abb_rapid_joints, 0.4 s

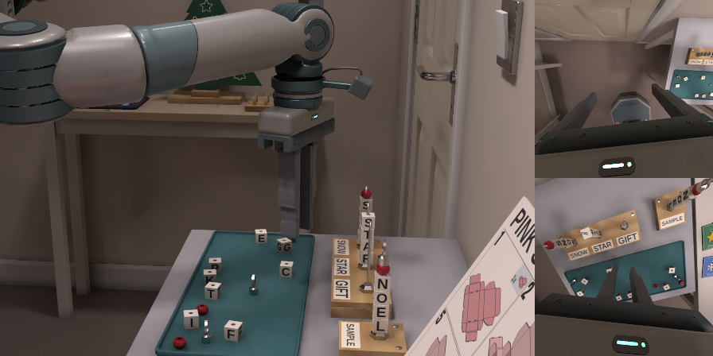R joints 75 62 -71 92 -97 95 -117, 611 -478 104, 1 0 -100, -58 -82 0, 28. L joints 109 7 -94 63 108 -97 57, 690 -4 314, 0 0 -100, 0 -100 0, 128. Torso joints 652. Camera 485 -1440 468, 8 95 -29, 100 -9 0
T_ROB_R: MoveAbsJ [74.9,62.1,-71.2,91.6,-97.4,95.2,-116.9], vmax, fine, tool0;
T_ROB_R: g_MoveTo 27.8;
T_ROB_L: MoveAbsJ [109.0,7.0,-93.9,63.3,107.5,-97.0,56.8], vmax, fine, tool0;
T_ROB_L: g_MoveTo 128.0;
Set_torso [651.6];

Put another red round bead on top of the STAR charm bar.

T_ROB_R: MoveAbsJ [67.1,75.2,-70.4,104.0,-96.2,88.9,-85.3], vmax, fine, tool0;
